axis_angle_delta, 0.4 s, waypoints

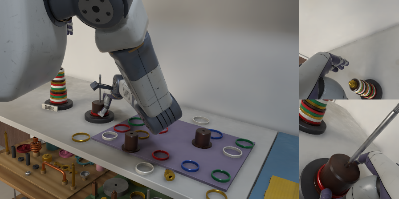R 648 -68 29, 17 19 -97, 87 43 24, 88, tips 52 9 103, 21 93 125, 4 132 119, -15 127 112, -33 115 95. L 641 110 337, 0 0 -100, -100 0 0, 96, tips 15 12 123, 21 -106 124, 4 -106 125, -13 -107 122, -28 -104 102. Base. Camera -427 -375 468, 94 11 -32, 14 -99 7

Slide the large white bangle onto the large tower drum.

right position: 2.4 -15.6 0.8; rotation: -0.04 -0.02 -1.00 12.0; gripper: 8.8; thumb: 0.0 0.0 0.0; index: 0.0 0.0 0.0; ring: 0.0 0.0 0.1; little: 0.0 0.1 -0.1
left position: 0.0 -0.1 0.0
base: 0.0 0.0 0.0
